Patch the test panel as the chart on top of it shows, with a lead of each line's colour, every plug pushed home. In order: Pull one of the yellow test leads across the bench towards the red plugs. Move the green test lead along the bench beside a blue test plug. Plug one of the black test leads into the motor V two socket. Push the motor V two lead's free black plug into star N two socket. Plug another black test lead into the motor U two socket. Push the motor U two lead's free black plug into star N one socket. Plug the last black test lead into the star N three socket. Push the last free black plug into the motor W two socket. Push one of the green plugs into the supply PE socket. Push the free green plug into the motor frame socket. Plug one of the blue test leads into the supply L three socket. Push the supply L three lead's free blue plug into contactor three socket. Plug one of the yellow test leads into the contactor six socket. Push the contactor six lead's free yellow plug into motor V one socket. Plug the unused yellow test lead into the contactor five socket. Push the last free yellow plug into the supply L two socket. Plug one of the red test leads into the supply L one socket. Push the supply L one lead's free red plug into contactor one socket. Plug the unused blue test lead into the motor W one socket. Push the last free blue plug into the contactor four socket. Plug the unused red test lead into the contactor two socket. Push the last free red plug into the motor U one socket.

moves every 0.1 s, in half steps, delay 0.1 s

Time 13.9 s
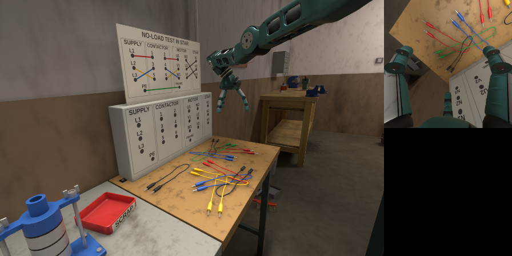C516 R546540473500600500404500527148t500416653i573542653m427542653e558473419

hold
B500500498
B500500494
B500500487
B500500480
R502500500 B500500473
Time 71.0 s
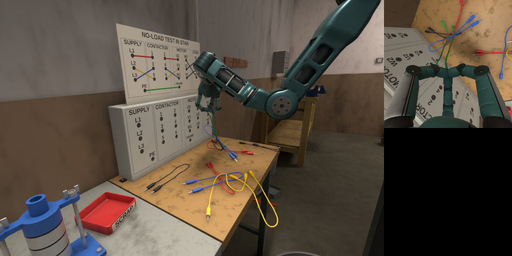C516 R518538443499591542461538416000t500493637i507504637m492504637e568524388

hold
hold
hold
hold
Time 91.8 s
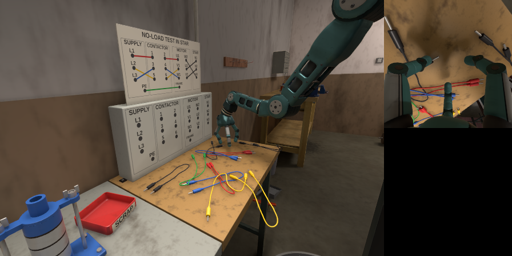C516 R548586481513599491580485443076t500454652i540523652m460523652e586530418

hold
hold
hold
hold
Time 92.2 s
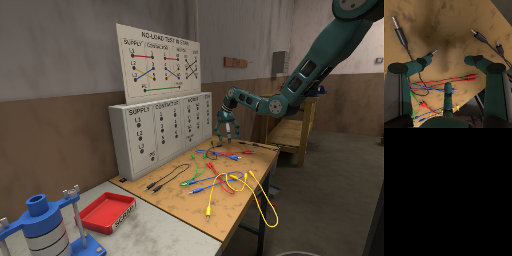C516 R548583481513599491580484443076t500454652i540523652m460523652e586530418

hold
R496498501502488498500t500501500i499500500m501499500
R490498503505474495500t500507494i494497494m506497494
R481498503509456491500t500510489i490494487m510494487
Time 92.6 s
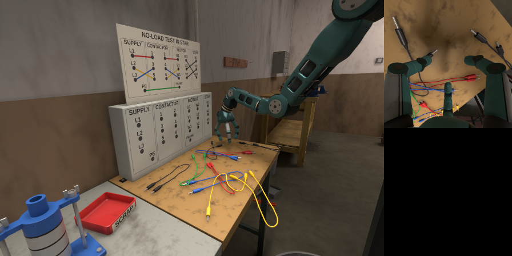C516 R548583481514599492582484445076t500454652i540523652m460523652e586530418

R477498505514444488500t500513485i489494485m511494485
R475498505518438488500t500512490i490494490m510494490
R477498505517436490500i491495496m509495496
R477498505517436494500i491495499m509495499
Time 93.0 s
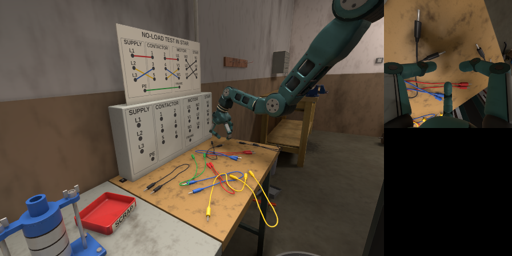C516 R543582483522597510596481481043t500470637i526515637m474515637e582529417

R477498507519436497500t500502499i495497499m505497499
R477498507520438499500t500504499i496497499m504497499
R479498505520438499500t500505500i498499500
R479498507520436501500t500502500i499500500m501499500
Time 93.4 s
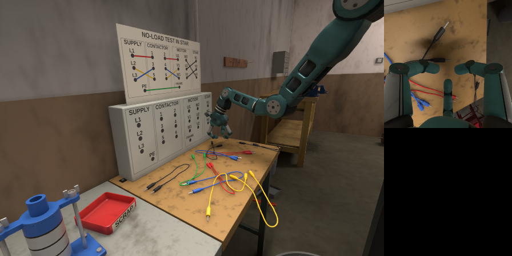C516 R539582484516594529596478517031t500474636i520511636m480511636e582531416

R479500505520436505500t500504498i496497497m505497497
R481498507519438507500t500503500i499500500m501500500
R483498508517440508500t500503499i496498498m504498498
R487498506513450508500t500500501i501501502m498501502
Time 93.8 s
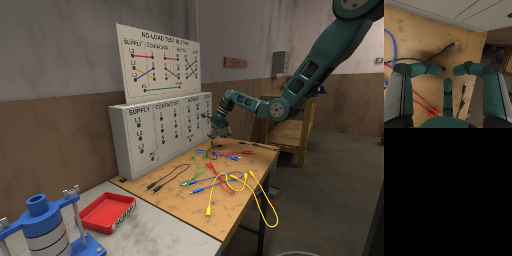C516 R534582486497589546580475554023t500479635i517510635m484509635e585532414

R492500503509462507500t500500501
R496500501506480503500t500500501
R500500502502492500500
hold
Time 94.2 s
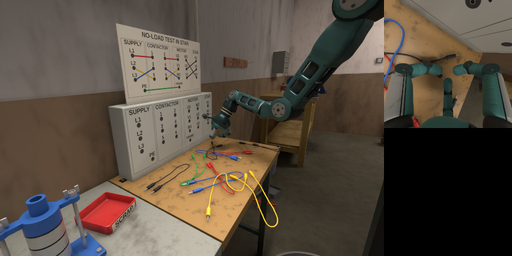C516 R531581487480585549564473572024t500479637i517510636m482510637e587533414

hold
hold
R494512513500502500500
R488524527
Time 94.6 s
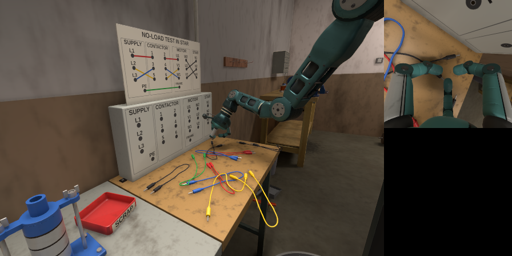C516 R531581487480585549563473573024t500479637i517510637m482510637e587533414

R483530536500504500500
R483530536
R483528536500502500500
R485528532500502500500
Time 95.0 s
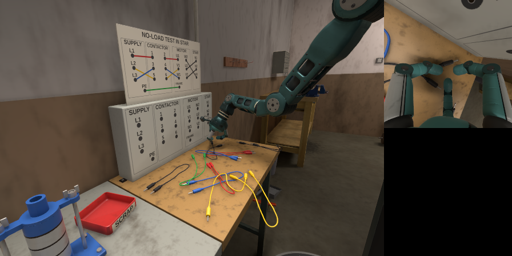C516 R528587493481585549565473571024t500479637i518510637m482510637e584528420

R491528523
R496528512
R499522506
R500518502t500503500i497499500m503498500
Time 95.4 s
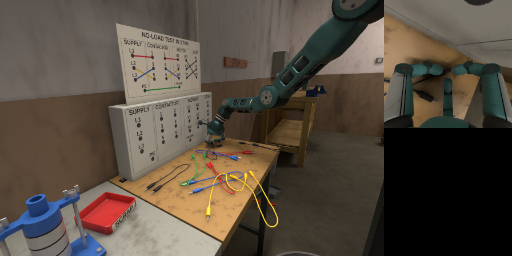C516 R526593498481585549565473571024t500479637i518510637m482510637e580522427

R500514500t500506500i496497500m505497500
R500512498
Rt500504500i495497500m505497500
Rt500499500i495497500m501500500
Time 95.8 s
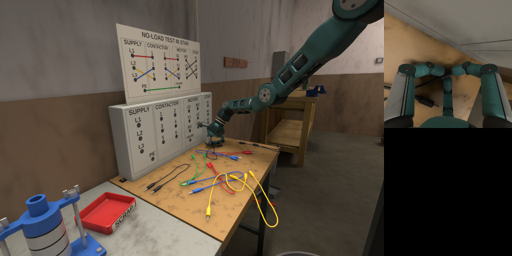C516 R526595499481585550565473571016t500484637i514508637m486508637e579521428

hold
hold
Rt500503499i497499498m504498498
Rt500505498i496498497m506497497
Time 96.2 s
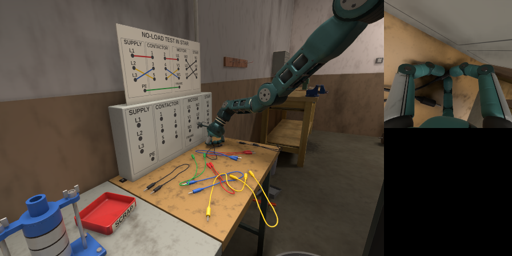C516 R526595499481585550565473571013t500483637i511506637m486508637e579521428

hold
R498506498i497498498m506497496
Rt500503498m506496496
Rt500504497m507496495
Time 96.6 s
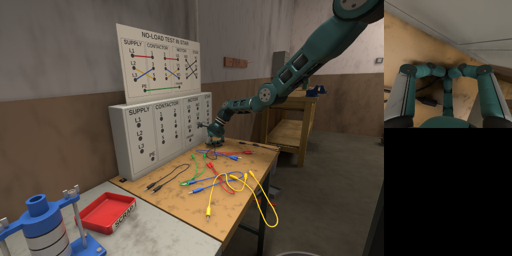C516 R527596499482585550565473571009t500486636i508505634m487507637e579520428

Ri498499500
Rm508495494
R498502498
R498492498
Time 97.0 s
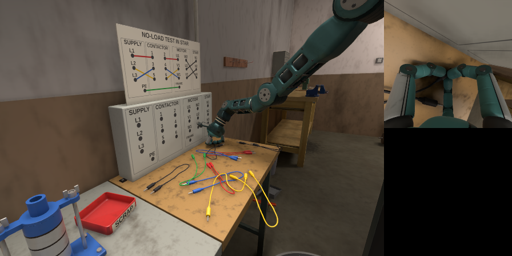C516 R526596499482585550565473571008t500486636i507504633m487507637e579520428

R496484497t500504497i500500502
R487482494t500503498i502501503m506496495
R481492491i502502503m506496495
R487504494m506496495
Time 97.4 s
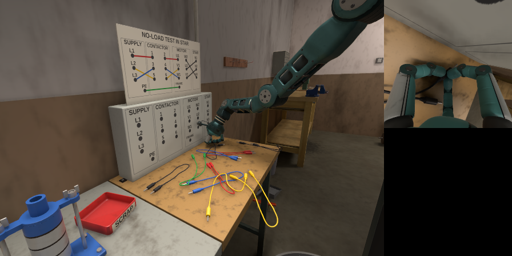C516 R525593498481585549565473571007t500486636i507504633m488507637e579522427

R496512499t500502498i501501501m504497497
R500512502t500500499i499500499m501499499
Rt500499500m499500500
Rt500498500i500500499m498501500
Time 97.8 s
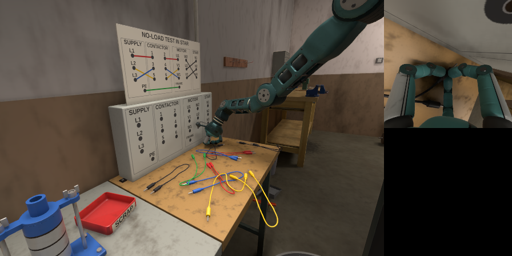C516 R523595497481585549565473571009t500486636i508505635m488507637e578520428

Rt500498500i502501500m498501500
R500502498t500496500i505503500m496502500
R500504498t500504501i499499503m504498500
R500506498
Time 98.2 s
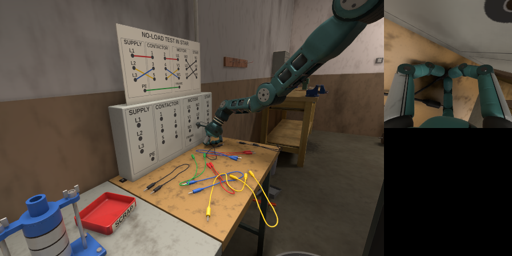C516 R524595497481585549565473571015t500482636i511506634m485509637e578520428

R500506500i497499501
R500508498t500501499i499500500m502499498
Rt500502498i497499498m505497496
Rt500503497i496498497m506497495
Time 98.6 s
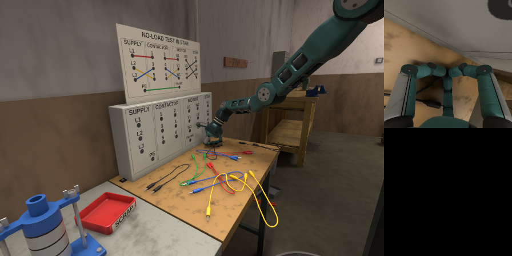C516 R524595498481585550566473571009t500486637i509505636m487507638e578520428

hold
hold
R500498498t500504498m507496495
R500490498
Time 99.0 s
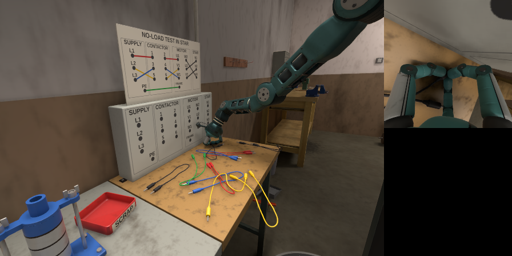C516 R524595498481585550565473571008t500486636i507504633m487507637e578520428

R498480500t500505496i498499500m509495493
R500472500t500504497i501501502m507496495
R500468498505500505500
R503460496511498508500
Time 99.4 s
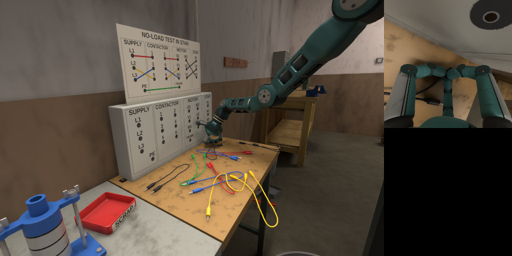C516 R523592497481585549565473571006t500487636i506503633m487507637e579522427

R502438488517488508500
R503416476521476509500
R503416460521458509500i500500501m507495494
R498430453516446504500t500505496i499500500m508494493
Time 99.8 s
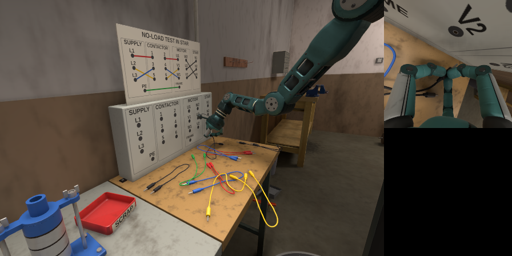C516 R523580495472578556561469573007t500487636i507504634m487507637e584529419

R481454461508438501500i498500500m509494492
R467476477500440498500i499500500m509494492
R462496497495458495500m508494493
R466504510491480495500i500501502m507494494
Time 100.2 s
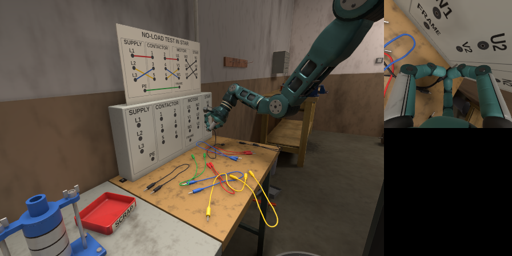C516 R519569487448574543525465590007t500487636i507504634m487507637e584527422

R481504509t500504497i501501502m506495494
R494500503i501501502m507495494
Rm507495494
Rm507495494
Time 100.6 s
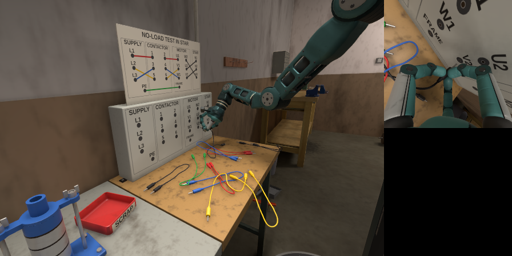C516 R515570488448577538520468593008t500486636i508504635m487507637e581524425

hold
hold
hold
Ri499500500m507495494
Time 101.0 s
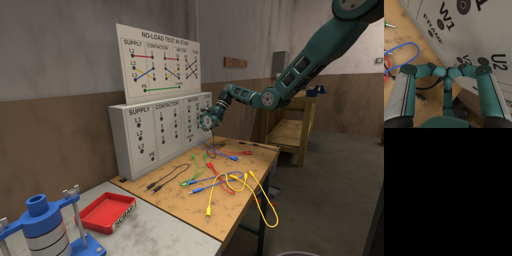C516 R515570488448577538520468593008t500486636i508505636m487507637e581524425

Ri499500500m507495494
R500500500500498500500i499500500m507495494
R497500504508492499500i499500500m507495494
R493500507518484500500i499500500m506495494
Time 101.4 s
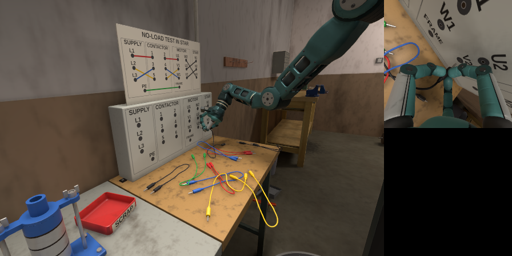C516 R515570488447576538518466592008t500486636i508505636m487507637e581524425

R491500507516486500500i499500500m506495495
R494500503i499500500m506495495
R495498503i499500500m506495495
R495500503i499500500m506495495
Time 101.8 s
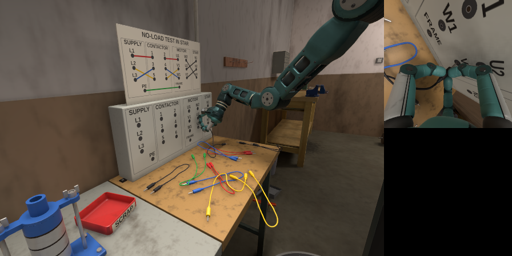C516 R514570489445573540512460591008t500486637i508505636m487507637e581524425

R495500505i499500500m506495495
R495500503i499500500m506495495
R495498503i499500500m507494495
Ri498500499m507494494
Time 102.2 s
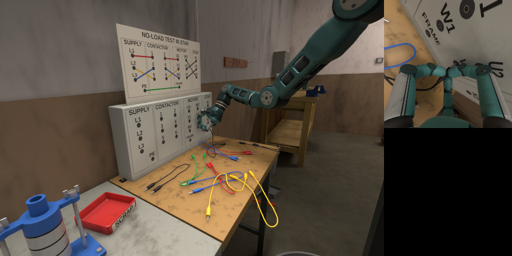C516 R513570490445573540512460591008t500486636i508505636m487507637e580523426

Rt500506496i497499499m508494494
Rt500505496i498500499m507494494
Rt500504497i500501500m505495495
Ri500501501m505495495
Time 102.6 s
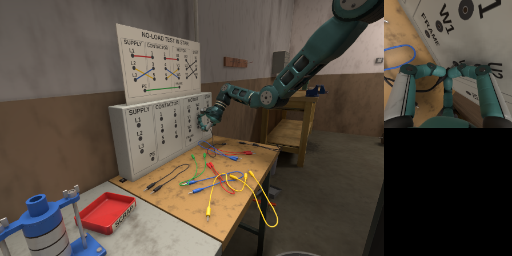C516 R513570490445573540512460591008t500486636i507504635m488507637e580523426

Ri500501501m506494495
Ri500501501m506494495
R502500498m506494495
R504498499m506494495
R504498499m506494495
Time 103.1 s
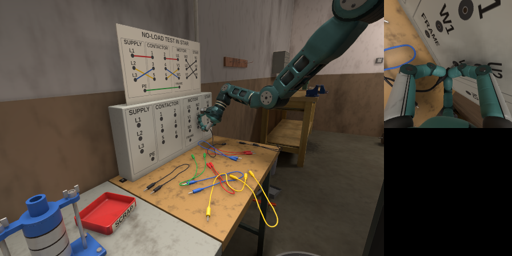C516 R513570490445573540512460591008t500486636i508505635m488507636e580523426

R502496500m506494495
R500496500m506494495
R498496502i499500500m506494495
Ri499500500m506494495
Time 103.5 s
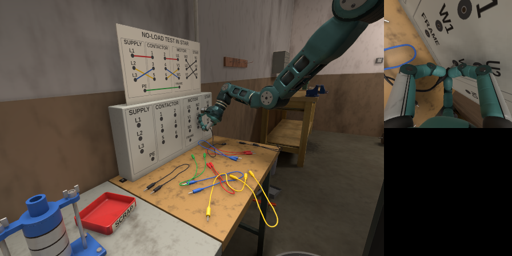C516 R513569490445573540513460591008t500486636i508505636m488507636e580523426

R496500501i499500500m506494495
R496500501i499500500m506494495
R495500503i499500500m506494495
Ri499500500m506494495
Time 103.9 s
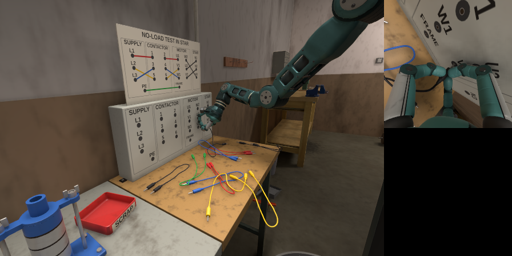C516 R513569491445573540512460591008t500486636i508505636m488507636e580522426

Ri499500500m506494495
Ri499500500m506494495
Ri499500500m506494495
Ri499500500m505494495
Ri499500500m505494495
Rt500505497i498500499m506494495
R500502500503502505500t500508495i494497496m510491492
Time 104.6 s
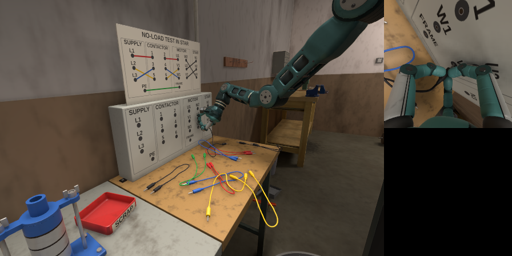C516 R512569491445573540512460591008t500486636i508505636m488507637e580522426

R498504500507506511500t500511492i489495491m513489488
R500504498512506518500m513489488
R500502500515504522500i492496494m513489487
R500500500519500525500t500512491i496498499m514488487
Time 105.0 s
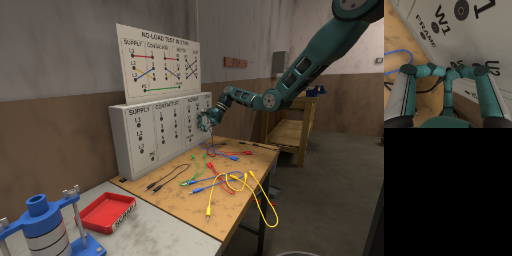C516 R512569491439564547520455587004t500486637i503502630m488507637e583527422

R500498500520500529500i498500503m514488487
R502498500521500527500i500501503m514488486
R500498500519500525500t500513490m514487486
R498500500509500511500i498500501m514487486
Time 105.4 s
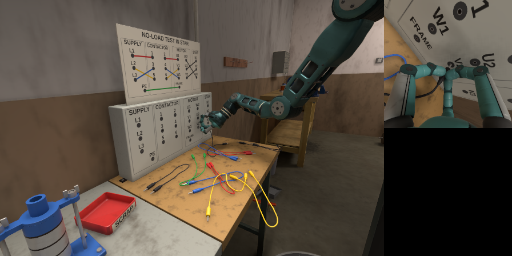C516 R512569491430547554528449581005t500486637i504502632m488507637e588532416

R498500500498500498500t499514489i496498499m515487485
R498500502495500491500i496498499m515487485
Rt499515487i494497498m516486483
R500500500498500498500t499517485i493496496m518485480
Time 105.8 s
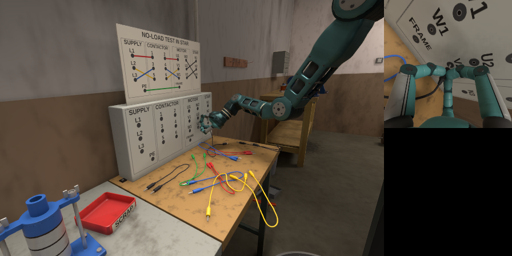C516 R512569491430546554528448581005t500486637i504502633m488507637e588532416

Rm519484479
Rt499515487i496498499m516486483
Rt499513488i499500501m514487485
Rm514486485
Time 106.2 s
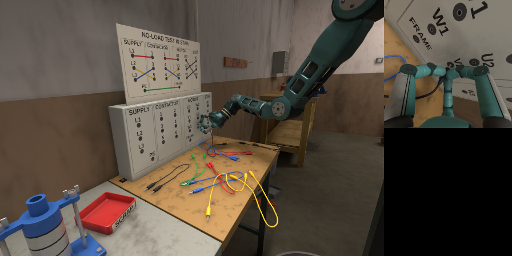C516 R512569491430547554528448581005t500486637i504502633m488507637e588532416

Rt499514488i499500502m514486485
Rm514486485
Rm514486485
Rt499515487i497499499m515486484
R498500500t499516485i494497496m517484481
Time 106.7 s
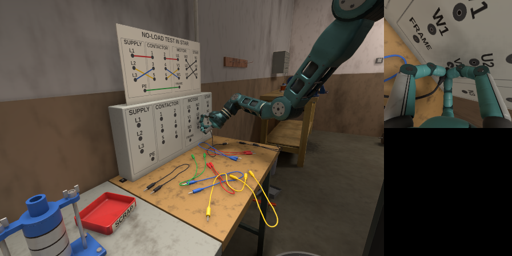C516 R512569491430547554528448581006t500486637i505503635m488507637e588532416

Rm517484481
R496498499t499517485m518484481
Rt499517485m518484481
R496498501t499518484i493496495m519483479
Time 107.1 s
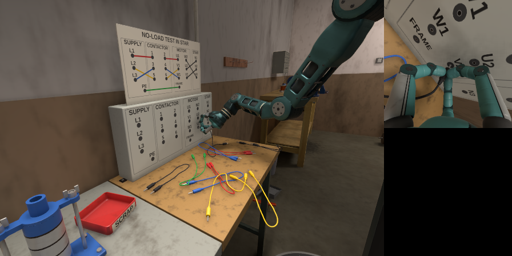C516 R512569491430547554528449581006t500486637i505503635m488507637e588532416

R495500503t499519482i491495493m521483477
R494500503t499521480i488494491m522482474
R493500505t499521479i487493490m523481473
R491500505t499521479m523481472
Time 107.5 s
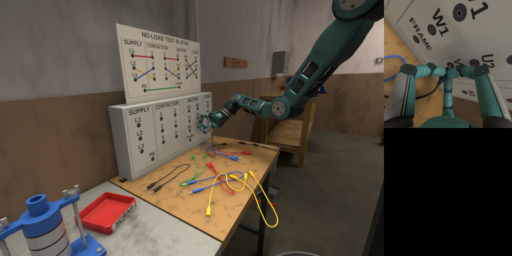C516 R512569491430547554528449581006t500486637i505503635m488507637e588532416

R491498507t499520480m523481473
R489498507t499520480i488493490m522481474
R489498509t499520480m522481474
Rt499520480m522481474
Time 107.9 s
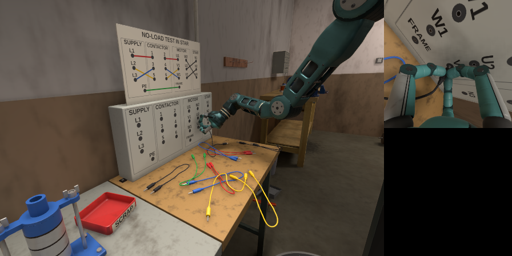C516 R511569492430547554528449581006t500486637i505503635m488507636e587532417

Rt499520480m523481474
Rt499520480i488493491m523481474
R496498501t499520480m522481474
Rt499520480m522481474
Rt499521480m522481474
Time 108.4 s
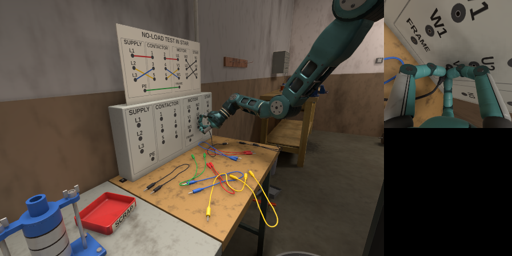C516 R511569492430547554528449581006t500486637i505503635m488507637e587531417

R500500500t499521479i489494491m522481473
Rt499521479m522481473
Rt499521479m522481474
Rt499521479m522481474
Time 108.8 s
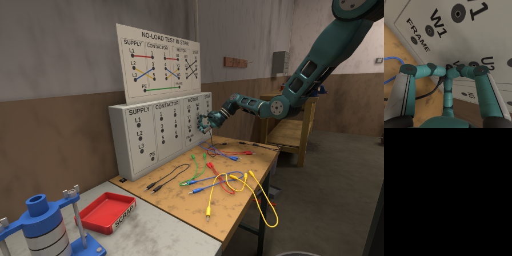C516 R511569492430547554528449581006t500486637i505503635m488507637e587531417

Rt499520481i490494492m522482475
R498500500t500511492i495497497m512490490
R498498502t500499500i499500500m501500500
Ri501500500m499500500
Rt500498500i502501500m498501500
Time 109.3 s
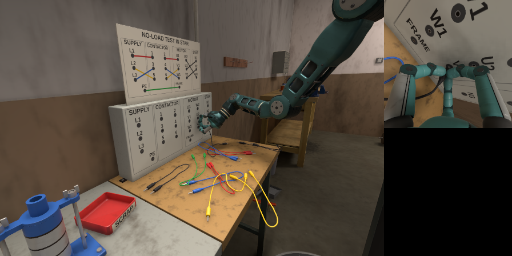C516 R511569492430547554528449581006t500485637i505503635m488507637e587531417

Rt500498500i503502500m498501500
Rt500496500i504502500m497502500
Ri508505501m496502500
Rt500498499i508505501m498501499
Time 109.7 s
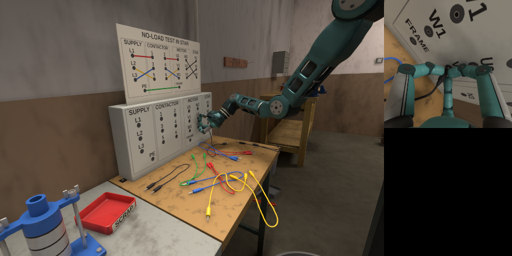C516 R510568492430547554528448581015t500482637i509505635m484509637e587531417

Rt500500499
Rm501500500
R500502498500500502500
R503502496499500504500
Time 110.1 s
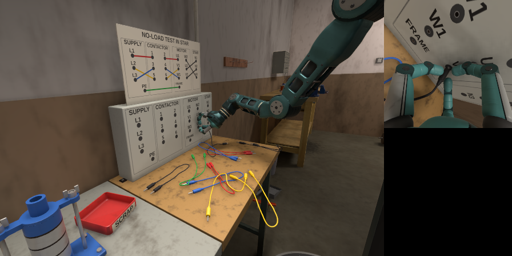C516 R510569492430547554528449581020t500481636i515509636m484509636e587531417

R511506493501502510500
R520508489502502518500t500501500
R522508485501502520500t500505500i496498500m504497500
R520506487502500518500
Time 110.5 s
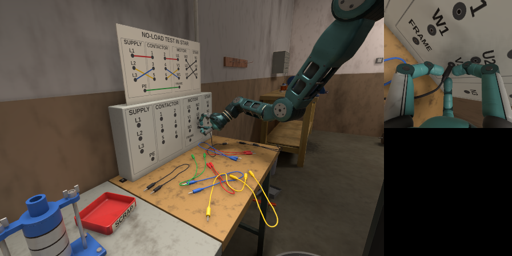C516 R513570490426540555533451581019t500482636i515509636m484509637e589533415

R511504491502500512500t500505500m504497500
R505504497t500504500i496498500m505497500
Rt500504500i496498500
Rt500504500i496498500m505497499
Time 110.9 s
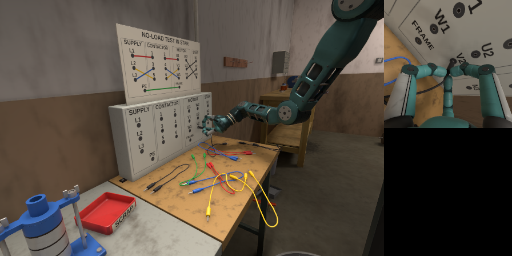C516 R515570489424534555537453580007t500488636i511506636m490506637e593536411

R498500502t500504500i496498500m505497499
R493498505t500504500i496498500
R489498509t500499500i496498500m505497499
R484498512t500500499i496498500m501499499
